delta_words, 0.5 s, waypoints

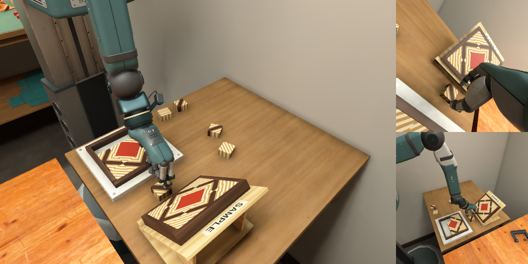R -96 516 414, -11 99 -8, 65 1 -76, 27, tips 15 17 124, 15 76 125, 6 44 74. Base. Camera 575, 0 67 75, 100 0 0

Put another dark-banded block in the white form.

R left 1 down 35 away 2 tipaway 0 open 1t500500500i500500500m500500499 B500500500
